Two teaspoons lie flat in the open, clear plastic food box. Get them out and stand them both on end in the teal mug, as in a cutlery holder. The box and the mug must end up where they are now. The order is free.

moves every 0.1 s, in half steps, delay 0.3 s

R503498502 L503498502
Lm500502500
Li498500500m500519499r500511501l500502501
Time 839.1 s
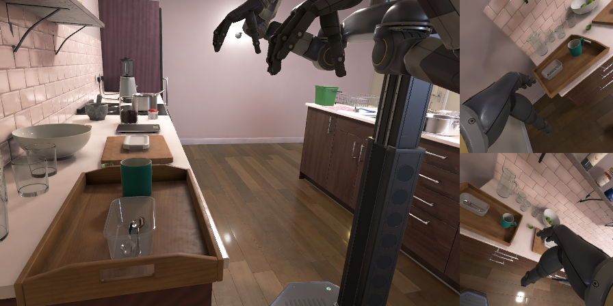C515 R504482478500600500400500490096t515488623i521606624m504606625r487607622l472604602e524454556 L530494381500600500599500510096t515512623i521394624m504394625r487393622l472396602e612495374

Li496500500m500544485r500542494l502524507
R502500504 Li495500500m501555462r502564467l506554496
Lm502542456r503552448l507561468
Li498500500m502518468r502523455l504538454
Lm501504487r501503476l502512463
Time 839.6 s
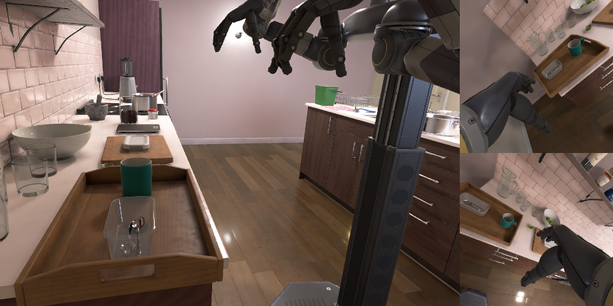C515 R504482478500600500401500490096t515488623i521606624m504606625r487607622l472604602e524454556 L530494381500600500599500510081t515512623i517394624m504438610r488437614l474422609e612495374

Lm501501494l500500483
Lt500499500i500501500m500500496r500500496l501500495
L490506503499494502500t500491501i500509501l500500498
L470520502498486503500t500487501i500512501m500500498
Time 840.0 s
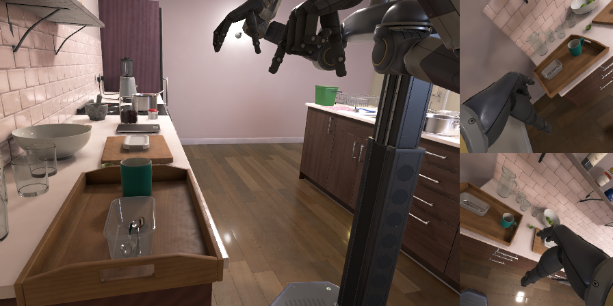C515 R504483478500600500401500490096t515488623i521606624m504606625r487607622l472604602e524454556 L530494381500600500599500510072t515512623i516395624m506456578r490460568l478461562e612495374

L450532502498478503500t500485501i500515501
L436540501498472503500t500487500i500514500
L430544502496470505500t500487500i500513500
L429544503495470506500t500486500i500512500e455508503
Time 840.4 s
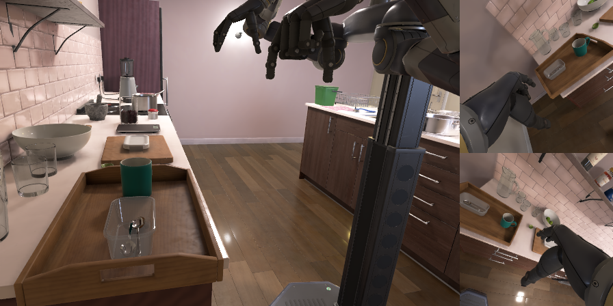C515 R504482478500600500401500490096t515488623i521606624m504606625r487607622l472604602e524454556 L524498381499600499598501520053t515500624i516407625m506456574r490460566l478461560e609497374

L430544502495468506500t500487500i500512500e452502503
L430544502496468505500t500490500i500512500
L430546502496468505500t500491500i500512500
L430546502495468506500t500492500i500511500
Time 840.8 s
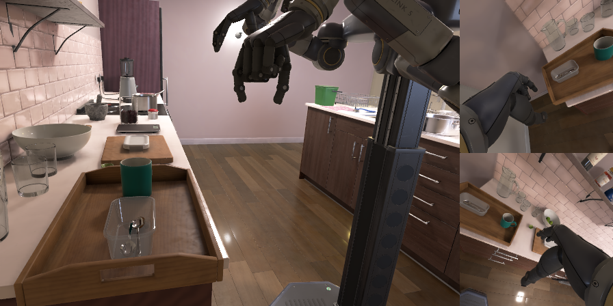C515 R504483478500600500401500490096t515488623i521606624m504606625r487607622l472604602e524454556 L508508381496600496591505542028t515484624i516424625m506456574r490460566l478461560e599498375

L430544502495470506500t500491500i500505500
L430544502496470505500t500491500i500505500e430502522
L430546502496468505500t500495499i500506499l501500499e430500525
L433546502494470505500t501483494i503520493m500500497r500500498l501499498
